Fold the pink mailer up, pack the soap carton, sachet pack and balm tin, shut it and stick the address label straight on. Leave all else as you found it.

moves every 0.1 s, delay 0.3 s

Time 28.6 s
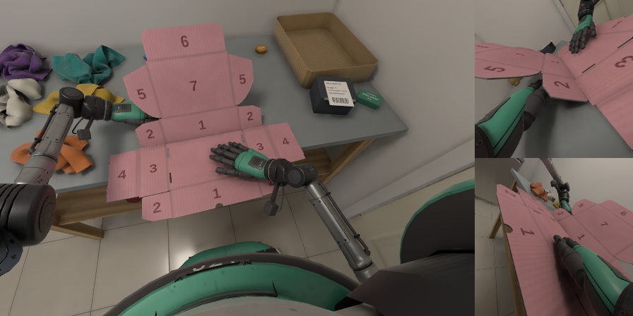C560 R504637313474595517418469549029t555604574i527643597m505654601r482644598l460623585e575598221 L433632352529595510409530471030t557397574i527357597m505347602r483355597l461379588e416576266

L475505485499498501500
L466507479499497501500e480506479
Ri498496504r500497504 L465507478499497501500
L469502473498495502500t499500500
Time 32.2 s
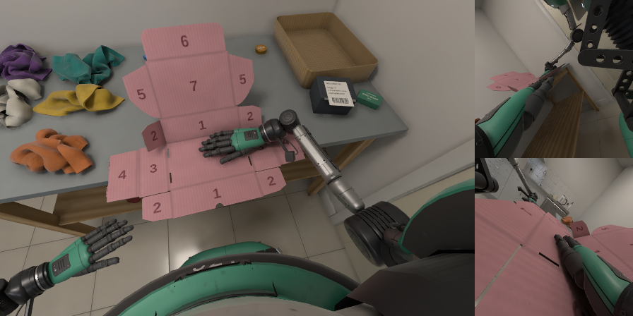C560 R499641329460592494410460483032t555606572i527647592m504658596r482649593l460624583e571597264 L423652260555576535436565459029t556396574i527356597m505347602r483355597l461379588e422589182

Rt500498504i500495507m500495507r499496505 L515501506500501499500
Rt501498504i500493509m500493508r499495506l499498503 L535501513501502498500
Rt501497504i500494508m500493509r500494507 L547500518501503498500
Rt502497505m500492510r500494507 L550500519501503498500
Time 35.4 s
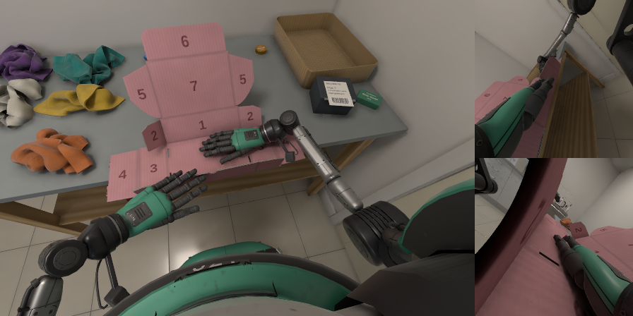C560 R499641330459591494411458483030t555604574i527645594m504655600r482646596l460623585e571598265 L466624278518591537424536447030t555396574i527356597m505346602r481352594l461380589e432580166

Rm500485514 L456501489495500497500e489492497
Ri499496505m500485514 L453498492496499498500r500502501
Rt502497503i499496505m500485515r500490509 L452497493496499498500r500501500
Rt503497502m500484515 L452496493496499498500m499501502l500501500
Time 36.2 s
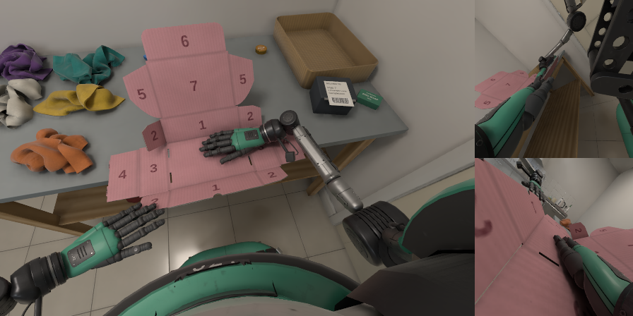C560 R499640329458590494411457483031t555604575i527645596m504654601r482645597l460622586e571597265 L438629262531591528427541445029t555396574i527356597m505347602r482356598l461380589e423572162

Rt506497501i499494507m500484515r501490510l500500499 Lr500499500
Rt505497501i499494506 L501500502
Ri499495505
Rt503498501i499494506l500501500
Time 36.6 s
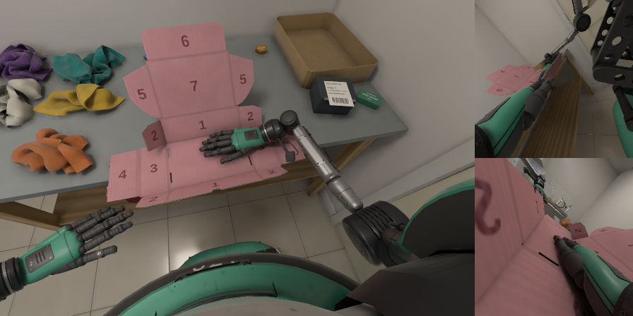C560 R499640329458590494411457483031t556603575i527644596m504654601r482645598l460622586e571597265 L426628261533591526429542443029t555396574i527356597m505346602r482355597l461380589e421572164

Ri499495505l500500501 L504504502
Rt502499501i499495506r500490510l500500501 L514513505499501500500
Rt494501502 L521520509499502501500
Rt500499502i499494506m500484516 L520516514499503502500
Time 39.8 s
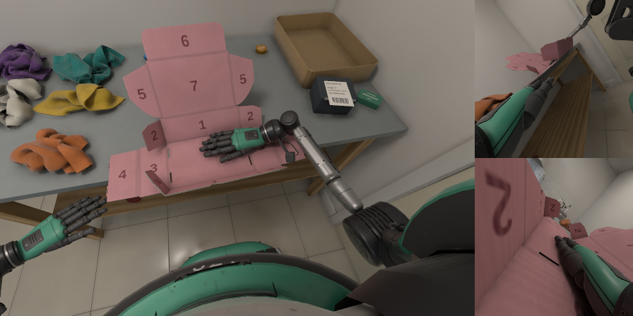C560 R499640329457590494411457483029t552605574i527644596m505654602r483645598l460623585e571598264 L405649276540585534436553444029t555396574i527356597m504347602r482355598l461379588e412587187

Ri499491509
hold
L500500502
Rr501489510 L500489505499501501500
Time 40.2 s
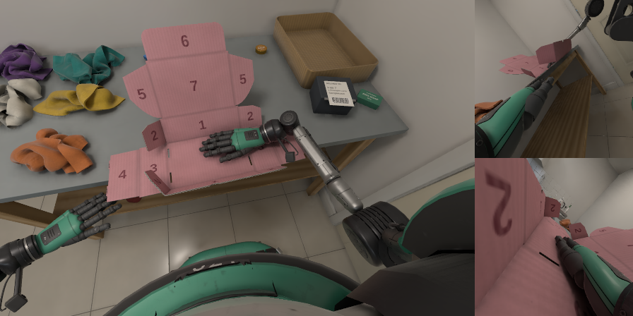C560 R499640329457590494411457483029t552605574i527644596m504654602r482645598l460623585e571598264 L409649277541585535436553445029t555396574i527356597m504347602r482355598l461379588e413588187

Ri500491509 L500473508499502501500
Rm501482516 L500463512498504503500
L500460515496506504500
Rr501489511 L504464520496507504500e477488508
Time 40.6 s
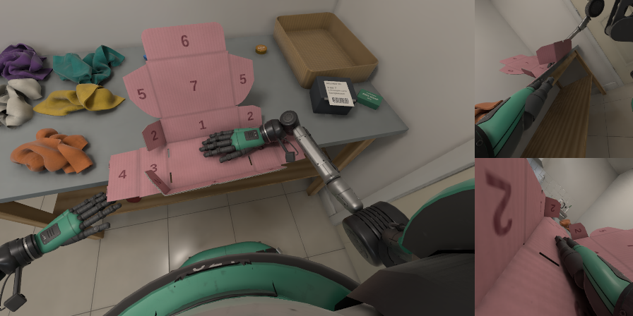C560 R499640329457590494411457483028t551605575i526644596m504653602r482644598l460623585e571598264 L409645278540585534435552445029t555396574i527356597m504347602r482355598l461379588e412586186

Rt500500499 L510470525497509504500m500499499
L515474527498510503500
Ri500491509r501491510 L517475528498510503500m500498498
Rr501491509 L519477528498510503500
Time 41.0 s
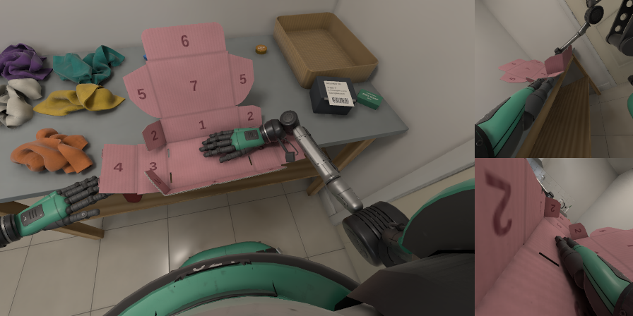C560 R499640329457590494411457483028t551605575i527644597m504653602r482644598l460623585e571598264 L410629284538589526427546449029t555396574i527356597m505348603r482355598l461379588e403581190

Rt501500501 L522479527498510504500m499498497
Rr501490509 L524482526498509504500m499497496
Rt499500501r501491509 L526484525498510504500m499498497
Rt499500500 L529487524499509504500
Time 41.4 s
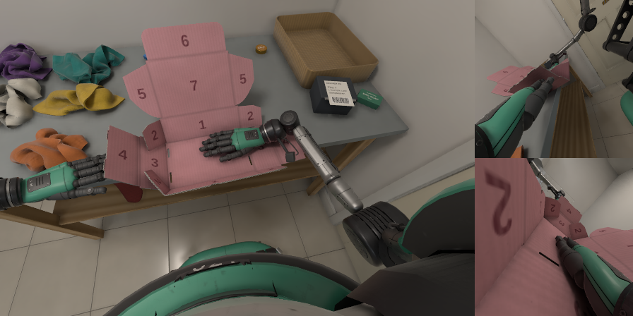C560 R499640329457590494411457483028t551605574i527644597m504653602r483645598l460623585e571598264 L418619295536592517418540460029t555396574i527356597m505347603r482355598l461379588e395580202

Rt500499500 L530489523499506505500
Rt499500500 L528489521497502507500
Rt501499500 L525486520496499511500m499500499
Rt500500501 L524491518496498514500
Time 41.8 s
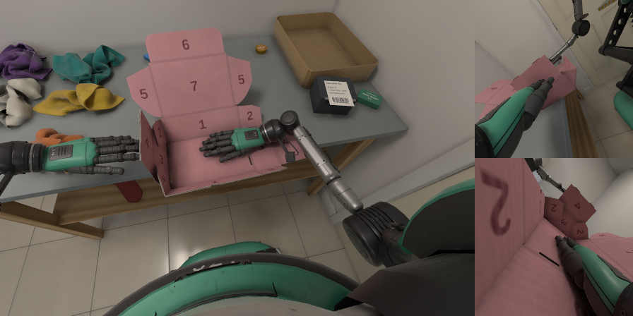C560 R499640329457590494411457483028t551605574i527644596m505653602r483645598l460623585e571598264 L429612305532594510410533471029t555396574i527356597m505346601r482355598l461379588e393580215

Ri499490510r500491509 L523501516495498516500
Rr500491508 L516505511496499512500m498499498
Lm497501501
Rt499500500 L492497499501499497500m496501502
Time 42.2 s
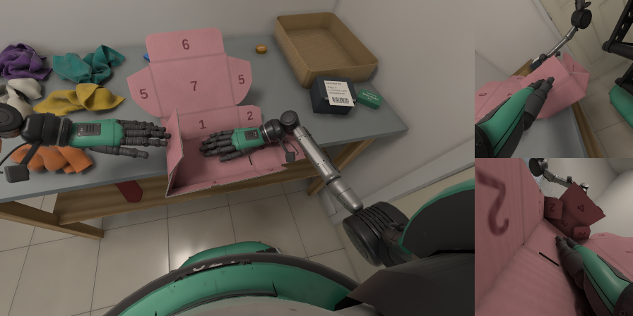C560 R499640329457590494411457483028t551605574i527644596m504653602r483645598l460623585e571598264 L439608312515599504406515469029t555396574i527356597m506346600r482355598l461379588e393579227

Rr501491509 L477489493503499490500
L467485488503500489500m496501503
Rt499500500 L463485486503500491500m498500501
L463484485502499493500m500501501
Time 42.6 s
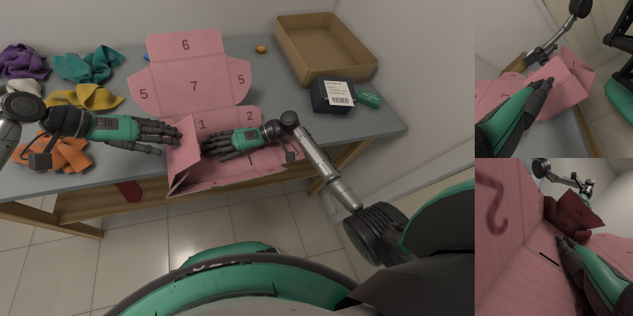C560 R498640329457590494411457483028t550605574i527644596m504653602r482644598l460623585e571598264 L440607312512599504406512468030t555396574i527356597m505346600r482355598l461379588e392578225

Rt499500500 L463481484501499495500
Ri500490510 L465476482500499497500m501499498
L470470482500497498500m502496496
Rr501492509 L481475487
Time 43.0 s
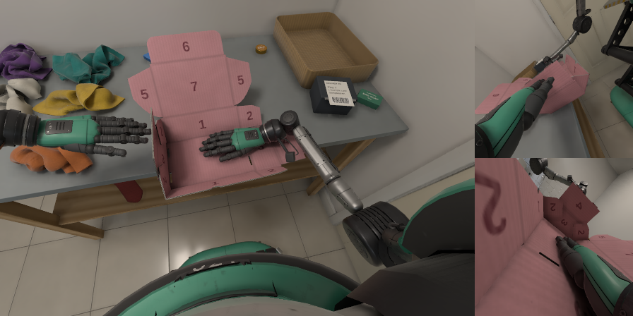C560 R499640329457590494412457483028t550605574i527644596m504653602r482644598l460623585e571598264 L425600306524597509409526468028t555396574i527356597m502349605r482355598l461379588e388574215

L492489495m501496495
hold
Rr501493508 Lm501500500
Lm500501501
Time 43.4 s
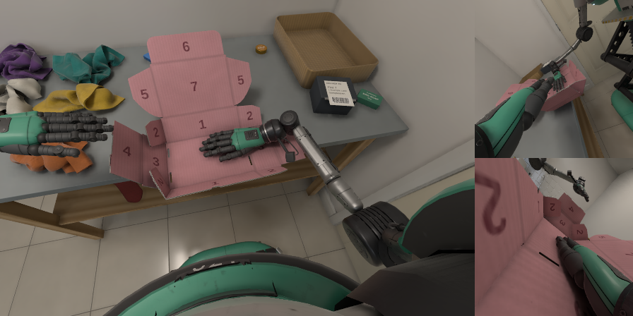C560 R499640329457590494411457483028t549605574i527644596m504653602r482645598l460623585e571598265 L415590299527596510410528466029t555396574i527356597m504346602r482355598l461379588e386569210

Rr500492508
Ri499490511 L499500502
hold
Rr500493507 Ll500501500
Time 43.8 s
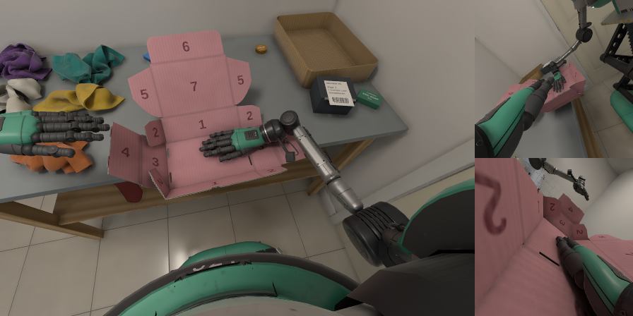C560 R499640329457590494411457483028t549605574i527644596m505653602r483645598l460623585e571598264 L415590299526596510410528466029t555396574i527356597m504346602r482355598l461379588e385569210

Ri499490510
Ri499489511
Ll499496495
Ri500491509r501492507 Lt501501500i500501501l499497496
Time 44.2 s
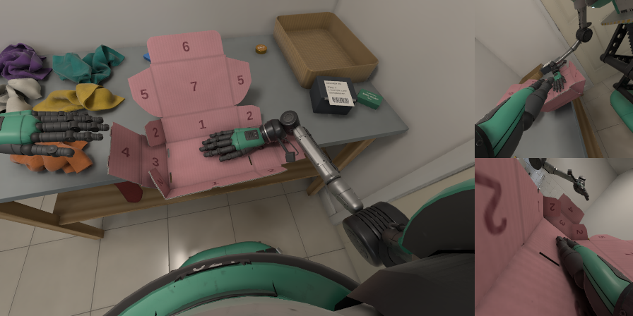C560 R499640329457590494411457483028t549606574i527644597m504653602r482645598l460623585e571598264 L414590299526596509410528466029t555396574i527356597m504346602r482355598l461380589e385569210

Lt511509506i498507507m500504504r500501501
Lt523536523i496518517m500513512r501505506l500498497
Ri500490509 Lt512566540i495526521m500528519r503519515l504503504
Lt476588545i496526518m500537518r504529520l507507507
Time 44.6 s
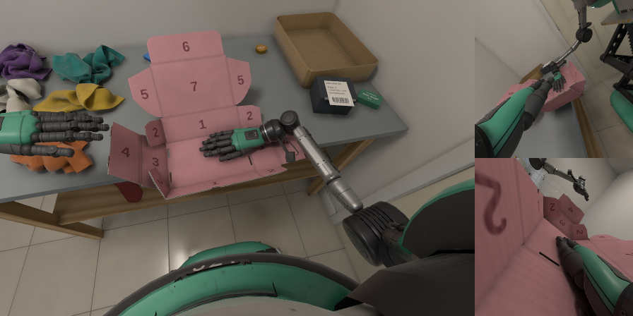C560 R499640329457590494411457483028t549605574i527644597m504653602r482644597l460623585e571598264 L415590299526596510410528466030t558398575i527358599m504347603r482355598l461381590e385569210

Ri499489510 Lt445583529i498516510m500528511r504526515l509514511
Lt447554511i499513506m500516505l507511509
Ri499489511 Lt471528498m500509501r501511504
Lt488511497l502503502
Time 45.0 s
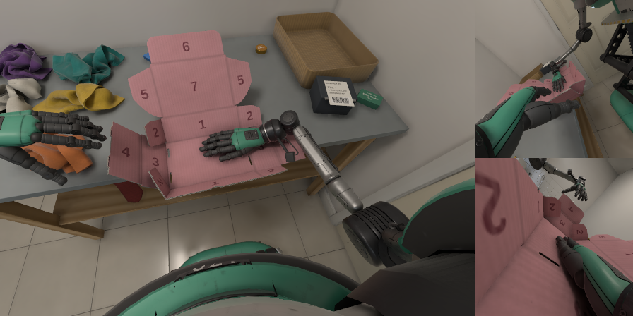C560 R499640329457590494411457483028t549605574i527643596m504653602r482644597l460623585e571598264 L415590299526596510410528466084t549484625i522387621m504384624r486382618l468388597e385569210

Ri499488511 L506498503499498501500t494497500i500504502m500508500r500509502l501503502
Ri499489511r500493508 L525494505497491505500t495488501i500509501m500511500r500511500l501505503
L543490507494486508500t498486501i500512501m500512500r500512500l500509504
L552487507493484508500t499488500i500512500m500512500r500511500l500510504
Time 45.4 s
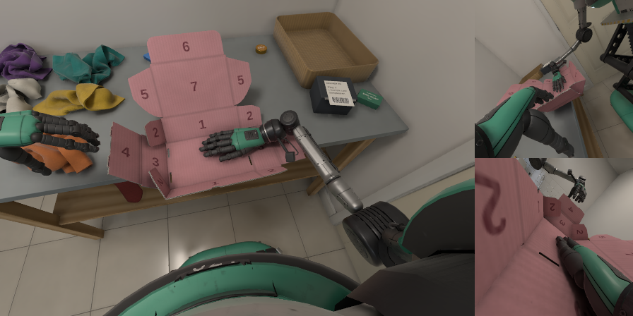C560 R499640329457590494411457483028t549605574i527643596m504653602r482644597l460623585e571598264 L416589299526596509410527465096t517510624i521395625m504394625r487394622l472398604e385569210

Ri500489511r501492508 L553487508494483508500t500490500i500511500m500512500r500512500l500509503
L552488508494482508500t500489500i500511500m500512500r500512500l500508502
L552488508494483508500t500488500i500511500m500512500r500512500l500511501
L553488508494483507500t500489500i500511500m500512500r500512500l500512500
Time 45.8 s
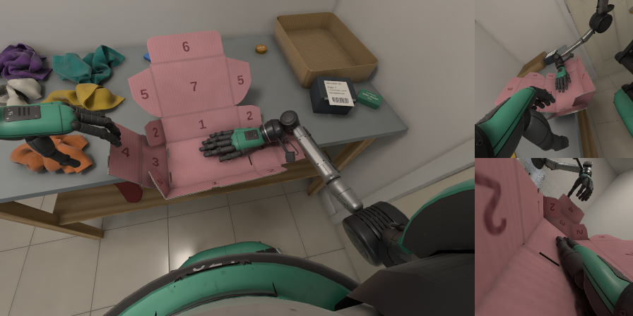C560 R498640329457590494411457483028t549605574i527644596m504653602r482645598l460623585e571598264 L435585301512599505418512444069t515494625i521411626m504410625r487409622l472409608e382564213

L552490507493482507500t500496500i500502500m500501500r500506500l500505500
Rt500501500 L550496504493480507500t500502500i500501500m500501500r500502500
L547503500492479507500t500498500i500503500m500503500r500503500l500502500
L543512494492478505500t501487497i500509498m500506499
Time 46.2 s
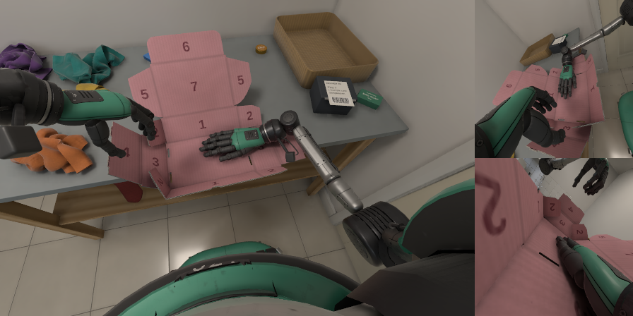C560 R499640329457590494411457483028t549605574i527644597m504653602r482645598l460623585e571598264 L457580303500600496435497424044t515482625i521423626m504423625r487423622l472422609e386567235

Rt502499500i499488511 L538519491492477504500t500499500i500501500m500501500r500501500l501500500
Rt505498500m500481516r500493508 L534524489493477503500t500501500i500501500m500501500r500501500l501500500e526504526
L532527488495477502500i500498501e517494523
Rt504498500r500493507 L528534488500477501500e512496515
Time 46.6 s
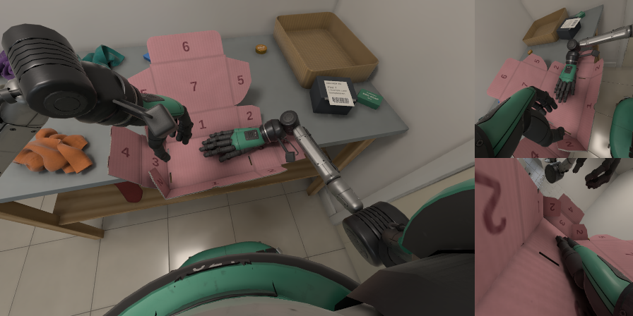C560 R498640329457590494411457483027t550606574i527644597m504653602r483645598l460623585e571598264 L475584300495598483464482408034t516476623i521428625m504426625r487425622l472423609e401574255

Rt503499500i499488512r500492508 L522540488506479500500l500501500e511508503
L515542490513484499500e505515490
Rt500500501r500493507 L508539493519491499500e498514483
Rt501499501 L502533500522496500500e493512479
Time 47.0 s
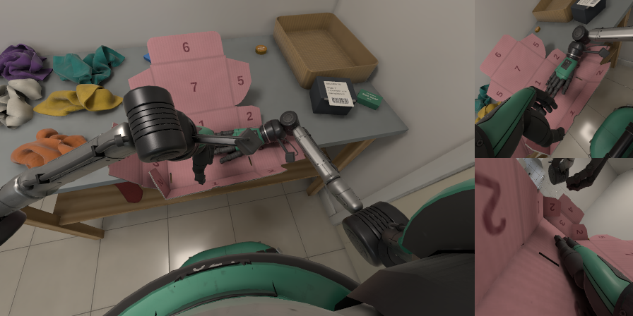C560 R498640329457590494412457483029t554604574i527643597m504653602r482645598l460623585e571598264 L487599295499598482497482402040t515480624i521426626m504426625r487426622l473423609e408574262

L499524504520499501500e493510481
Rr501493506 L499512504512500500500
Rm501482516 L499504503
Ri500489511r501494506 L499501502500500500500
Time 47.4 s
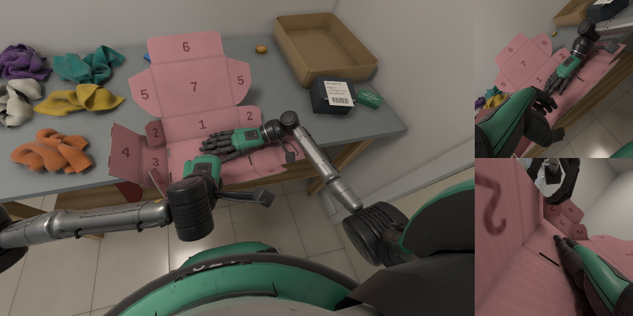C560 R498640329457590494412457483029t555604574i526643597m504653602r482644598l460623585e571598265 L490613294500599511505511401040t515480624i521426626m504426625r488426622l473423609e407580254

Rr501492507
Rr501492508 L500500502t500496500i500505500m500504500r500504500l500503500
L500500503t500495500i500506500m500505500r500505500l500505500
L499499504t500495500i500506500r500505500
L499499504t500496500i500506500m500505500r500505500l500505500
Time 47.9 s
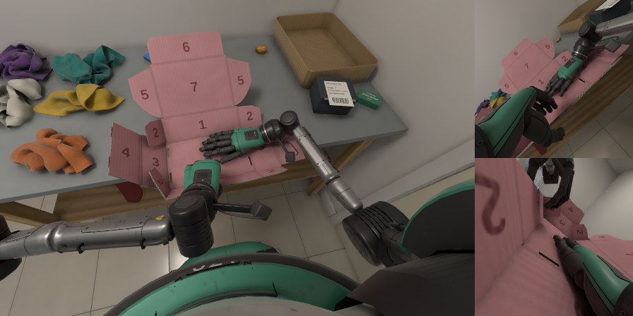C560 R498640329457590494411457483030t556604574i527644597m504653602r483644597l460623585e571598265 L489614295500599515505515401039t515480624i521426626m504426625r488426622l473424609e406580253

L499499504t500496500i500506500m500505500r500505500l500505500
L499499504t500496500i500506500m500505500r500505500l500505500
Rr500492509 L500499504t500496500i500506500m500505500r500505500l500505500
Rm500482517 L500499504t500496500i500506500m500505500r500505500l500505500
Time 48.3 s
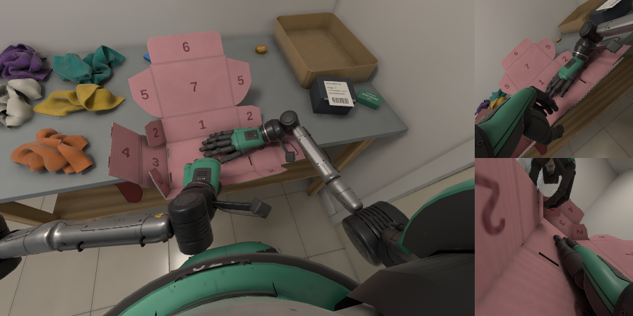C560 R498640329457590494411457483030t556604574i527644597m505653602r483644597l460623585e571598265 L489613295500599514505514401027t515475624i521434626m504432625r488433622l473430609e406579253

Rr500493508 L499499504t500495500i500506500m500505500r500505500l500505500
Ri499489511r500493507 L499499504t500495500i500507500m500505500r500505500l500505500
Ri499489510m500483516 L499499504t499500500i500507500m500505500r500505500l500505500
Rr500494507 L499499505i500506499m500505500r500505500l500505500
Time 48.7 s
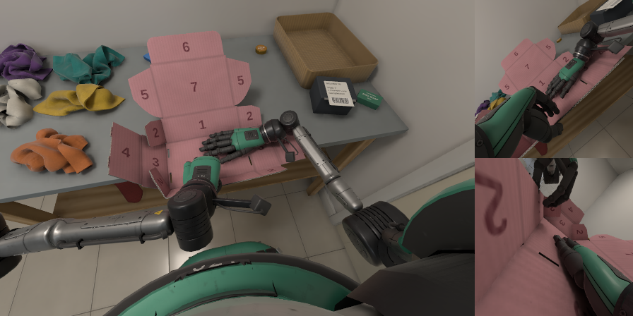C560 R498640329457590494411457483030t556604574i527644597m504653602r482645598l460623585e571598265 L489612296500599514505514401016t515470625i521441626m504438625r488439622l472436609e406579254

Ri499488510m500484515 Lt500501500i500504499m500505500r500505500l500505500
Rr500494507 L499500504m500505500r500505500l500505500
R505511498i499488511 L499499504t500495499i500501500m499500500r500506500l500506500
R510494499500501490500i499487512r500493507 Lt501484495i499507497m500501498r500505500l500506500
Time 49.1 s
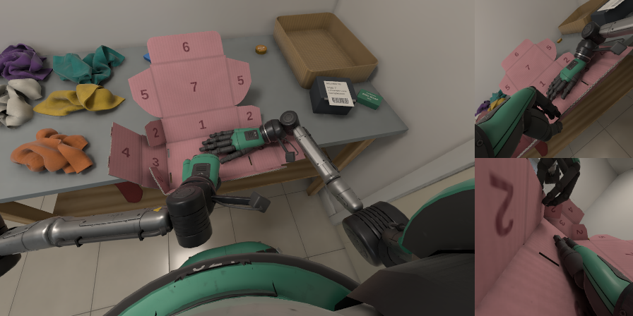C560 R499640329457590494411457483030t556604574i527643596m504654602r482645598l460623585e571598264 L488612298500599515505515401008t515470625i521449626m504445625r487445622l472442609e405579254

R519480501500501490500m501484515r501494506 Lt502475491i499512495m500503497
R535482504500502491500t500501500m501483514r501496504 Lt502473489i498515493m501506497
R547489505500502492500i500498502r500503496 Lt502476490m500504498
R552493506500502494500i501508493m500494503r500505494 Li496518491m500503499r500501500
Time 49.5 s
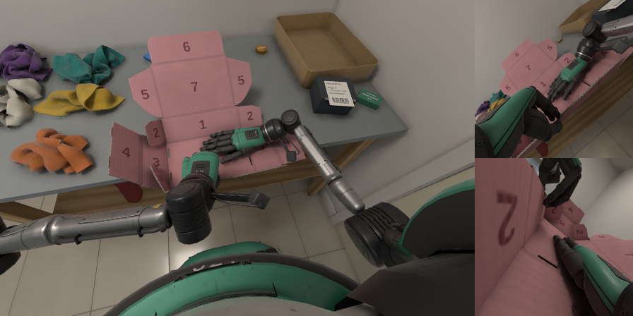C560 R501637329461592494410461484024t556603575i526637603m504648608r482640603l460623585e575597263 L488611298500599514505514401002t516466624i521450625m504447624r487451622l472449610e406579254

R553494506501503494500t496501500i501510492m500497501r500505494 Lt499476490i493518492
R553493506501503494500t498500501i501508492m500501498r500504496 Lm500503499r501506497
R552492507500503495500t494503500i500505495
R551492508500504495500i500503496m500509493
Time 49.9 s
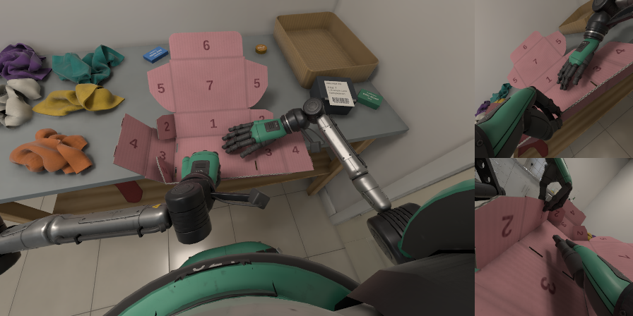C560 R521632331468595496406468486018t557603575i526635604m505637617r483642600l460623585e586593262 L488611298500599515505515401000t517464623i524451625m504450623r487451623l472451609e405578253

R549491509500506493500t500501500m500511491e517490498
R543489513500510491500t503499500i500501499m500511491
R534489518500513490500t502499500m500508493
R523491526500513490500t501500500m500506494 L500501500
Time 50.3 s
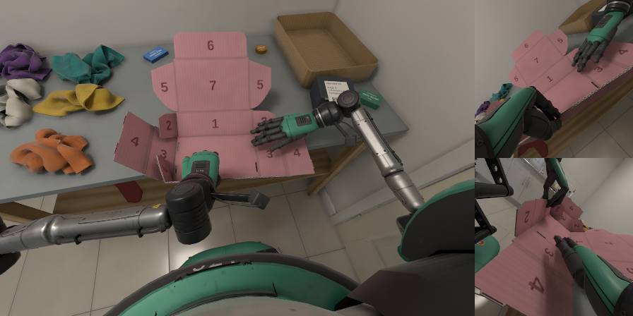C560 R543629334476597498403476491022t552605574i527643597m505642612r482645597l460623585e595588260 L488611298500599515505515401000t516464624i522451625m504451623r487452622l472451609e405578253

R511495534500511491500t502499500
R498501541499509493500t501500500
R488506544499506494500t499500500r499500500
R482510545500503496500t501500500m498499501
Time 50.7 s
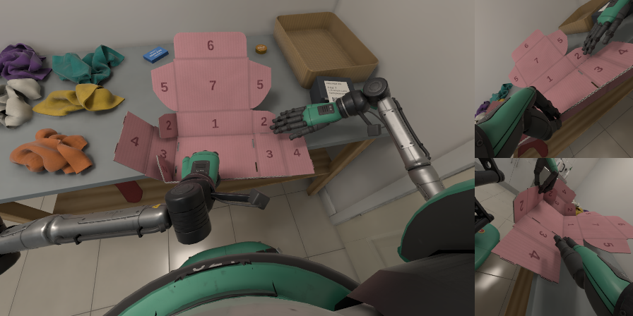C560 R557625344489599501401489509029t555604575i527643597m505653603r482645598l460623585e597584265 L488611298500599515505515401000t516464624i522451625m504451623r487452622l472451609e405579253

R481512539501502498500t500500499
R488507521t501500500
Rt499500500
hold
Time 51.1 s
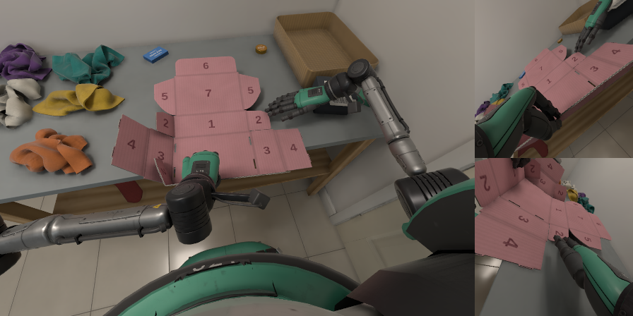C560 R552628363496600500401496516030t556604574i527644596m505654602r482645597l460623585e587581282 L488612298500599515505515401000t516464624i522451625m504451623r487454621l472451609e405579253

hold
Lm501503498
hold
R500500500 L500500499
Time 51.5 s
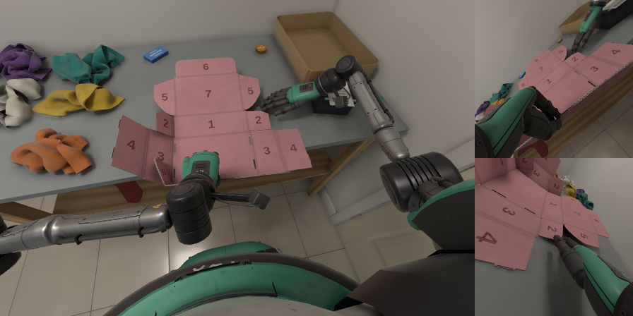C560 R550629366497600501402497517029t555604574i527643597m504653602r482645597l460623585e586581283 L488611298500599515505515401000t516464624i522451625m504451623r487454621l472451609e405579253

L500500498
hold
hold
R501502499500501501500 L499502500500499500500
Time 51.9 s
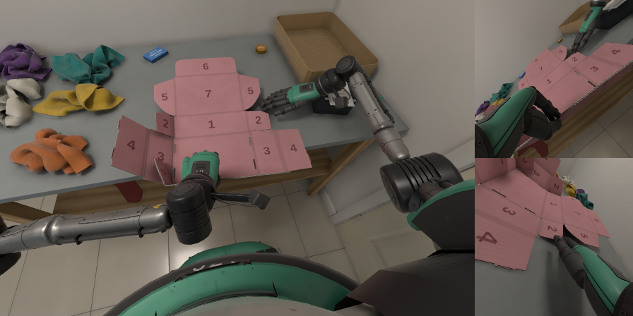C560 R550629366497600501402496517029t555604574i527643597m504653602r482645597l460623585e586581282 L488611298500599515505515401000t516464624i522451625m505452622r487454621l472451609e405579253

R503503497500502502500 L497504499500497500500
R505504496500503502500 L496505499499497500500
R504504496500503502500 L496505500499497501500
R502502498 L496505500500496501500
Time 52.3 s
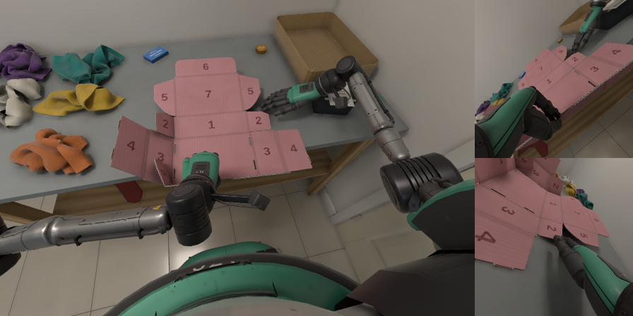C560 R551629366496600501402495518029t555604574i527643597m504653602r482645597l460623585e586582282 L488612298500599515506515401000t516464624i522451625m505452622r487454621l472451609e406579253

L497505499500496500500
L498504499
hold
L499501500
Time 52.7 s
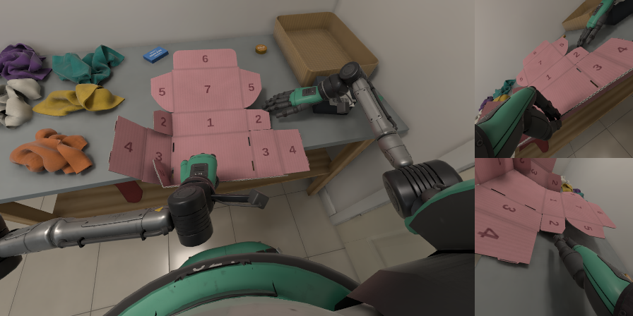C560 R552630365493600501402493521029t555604574i527643597m504653602r482645597l460623585e587582280 L487614297499599515511515402000t515464624i521453625m505452622r487453621l472451609e406580252

hold
R499501497501501500500
R496504484501505503500
R493506470501508505500
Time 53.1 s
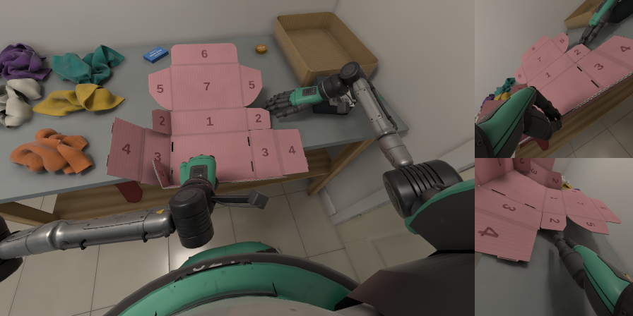C560 R552630365493600501402493521029t555604574i527643597m504653602r482645597l460623585e587582280 L486614297499599515512515402000t515465624i521453625m505452622r487453622l472451609e406580252

R491505468501505506500
R492503473501500505500
R496499483501498504500 L499498500
R500495490501498503500 L500495500
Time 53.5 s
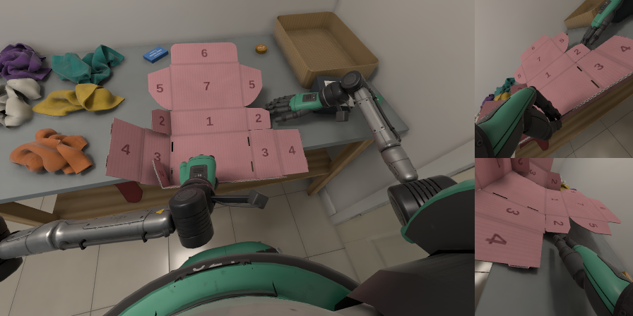C560 R550632356489599504405488528029t555604574i527643597m504653602r482645597l460623585e591588267 L486614297498599515512515402000t515465624i521453625m505452622r487453622l472451609e406580252

R501492493500498502500i501500500 L500494500t503473489i498514493m499502500r502505497
R500491492500497502500 L501494499
R495483493500497501500i501500500 L500496499
R487476494500497499500
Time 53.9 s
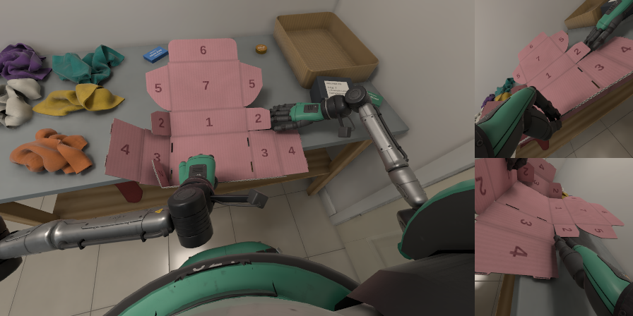C560 R548631349483598505405483526029t555604574i526643597m504653602r482645597l460623585e593589262 L486613297499599514512515402000t515465624i521453625m505452622r487453622l472451609e406580252

R480476495499497498500 Lt503474489m501503498r501504498
R475480496499498497500
R471485498499499495500
R469490500498499492500i501501499
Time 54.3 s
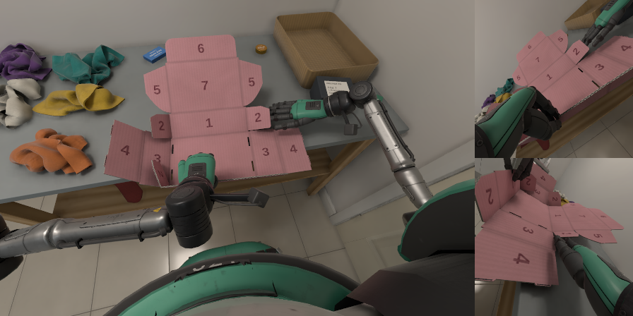C560 R545623346483599504404483522029t555604574i527643598m504653602r482645597l460623585e594588262 L486611297499599514512514402000t515465624i520452625m504452623r488453621l472451609e406580252

R470494501498500489500 Lr500501499
R474496501498500487500
R485497500498500492500i502502498 Lt503475489i499517492
R499498499i502502498
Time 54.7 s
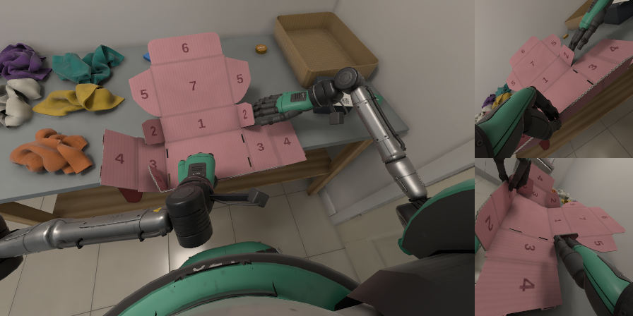C560 R533618346493600501402493521029t555604574i526642598m504653602r482645597l460623585e590587269 L486612297499599514513515402000t515464624i520451625m505452622r489455620l472451609e406580252

R520497491502502506500i502502498
R539495482504504512500e526503460 L501500500
R548497475504504514500e527502449
R546500471503505514500e521501446 Lt501476490i497519491m500501499
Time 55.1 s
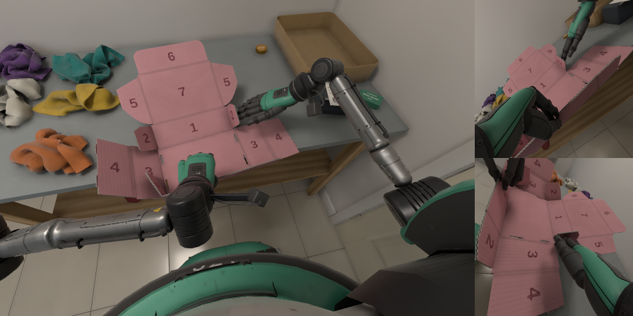C560 R529617345502600500402502522029t555604574i527643597m504653602r482645597l460623585e591587269 L486611297499599514513514402000t517464624i522450626m505453622r489455620l472451609e406580252

R539506464503505511500i499499501e513501441
R533512456502505509500e505501436
R529515452502504507500e498499437
R526516451502502506500i499500500e493497441
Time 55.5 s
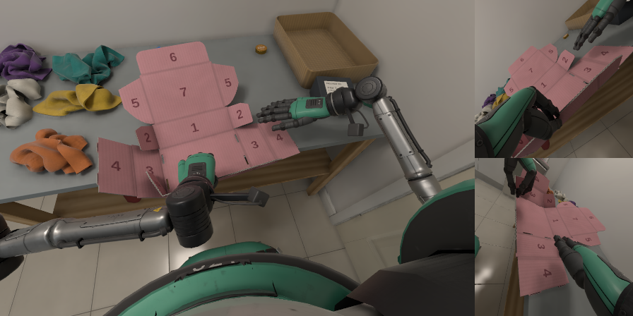C560 R547616335482598506406481528030t555604574i528644596m504653602r482645597l460623585e600588245 L486611297499599515513515402000t517464624i521450626m505452622r489455620l472451609e406580252

R523516450501499506500
R519516450501498505500
R513516449501497505500
R508517447501497505500
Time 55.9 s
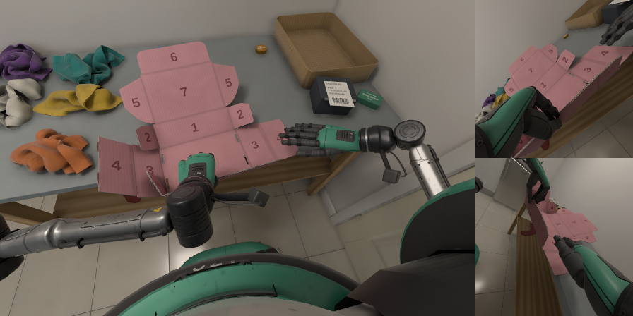C560 R558622314472595511410470531029t555604574i527643597m504653602r482645597l460623585e598587220 L486611297499599514513514402000t516463624i520450626m505452622r489455620l472451609e406580252

R501518448501497504500
R491518453500498504500
R473516473500498502500 Lt500477490
R459513493500499501500
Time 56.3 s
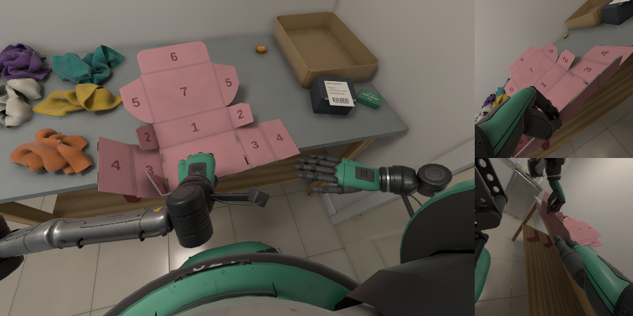C560 R563629292464593512412462527029t555604574i527644597m504653602r482645597l460623585e590581200 L486611297499599514513515402000t516463624i520450626m505452622r489455620l472451609e406580252

R469507502
hold
hold
hold
